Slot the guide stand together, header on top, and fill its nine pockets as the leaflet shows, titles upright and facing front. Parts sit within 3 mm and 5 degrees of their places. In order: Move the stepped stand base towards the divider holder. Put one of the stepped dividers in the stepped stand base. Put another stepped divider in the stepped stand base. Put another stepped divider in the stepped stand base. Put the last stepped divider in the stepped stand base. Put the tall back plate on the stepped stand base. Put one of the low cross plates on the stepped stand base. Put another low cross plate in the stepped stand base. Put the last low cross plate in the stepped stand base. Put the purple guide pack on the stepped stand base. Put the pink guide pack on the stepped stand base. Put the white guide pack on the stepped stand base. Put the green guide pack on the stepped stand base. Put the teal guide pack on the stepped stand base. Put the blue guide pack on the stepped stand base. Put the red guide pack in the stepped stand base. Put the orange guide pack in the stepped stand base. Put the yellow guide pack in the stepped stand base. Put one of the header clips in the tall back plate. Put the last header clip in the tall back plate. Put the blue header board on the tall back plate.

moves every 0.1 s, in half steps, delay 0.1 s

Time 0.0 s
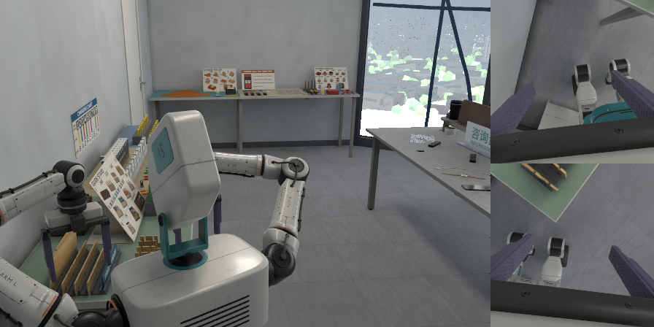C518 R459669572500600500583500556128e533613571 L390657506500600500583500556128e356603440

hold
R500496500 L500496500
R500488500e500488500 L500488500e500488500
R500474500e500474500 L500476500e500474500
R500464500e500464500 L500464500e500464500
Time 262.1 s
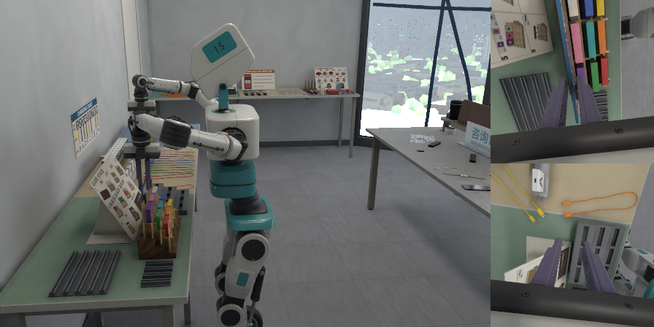C518 R371638787499600499600501508033e433589826 L400655649499600500600501508025e443585586

L500494500
L500478500
L504456499500500500517
L517436500
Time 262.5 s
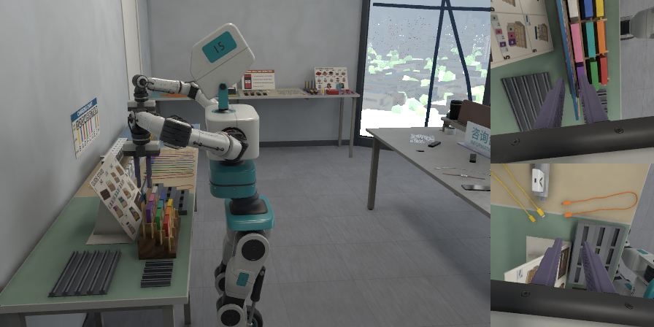C518 R371638787499600499600501508033e433589826 L401651648499600501600501508036e443584586

L531430503500500500531
L547446504e525476495
L556462503499500498540e529478492
L560468503499500498531
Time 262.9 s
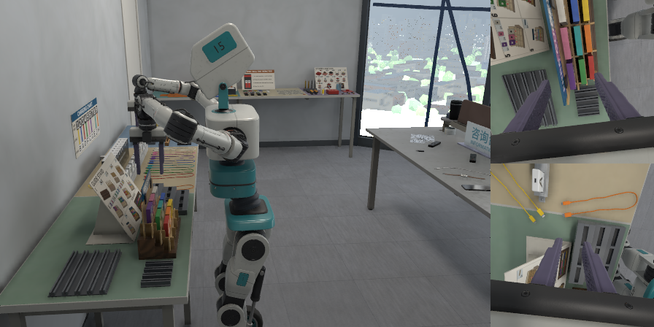C518 R371638787499600499600501508033e433589826 L409638649498600501600501508084e447580585

L556472503500500500527
L544478504
L531484503501500497506
L520490501
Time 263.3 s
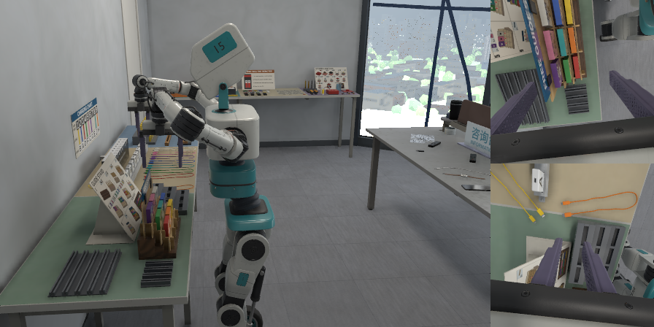C518 R371638787499600499600501508033e433589826 L420633650498600500600502508128e453577583

L510496500
L504498499
hold
hold
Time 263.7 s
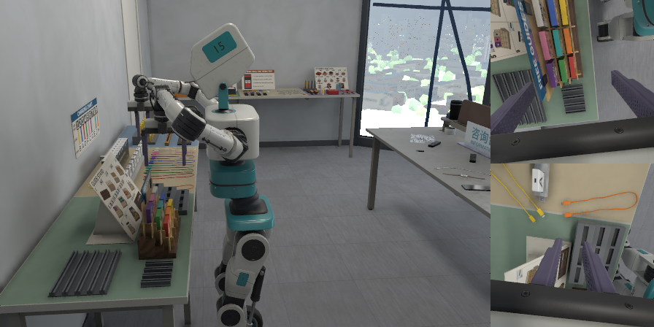C518 R371638787499600499600501508033e433589826 L422631650499600501600501508128e454577583

hold
hold
hold
hold
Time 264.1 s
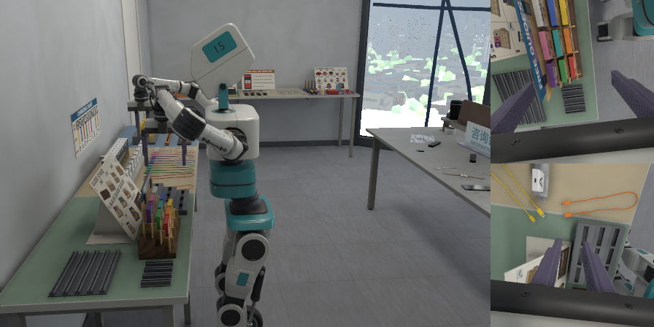C518 R371638787499600499600501508033e433589826 L422631650499600501600501508128e454577583

hold
hold
hold
hold
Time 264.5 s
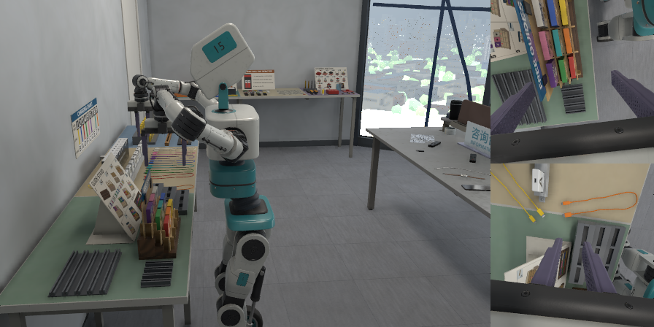C518 R371638787499600499600501508033e433589826 L422631650499600501600501508128e454577583

done
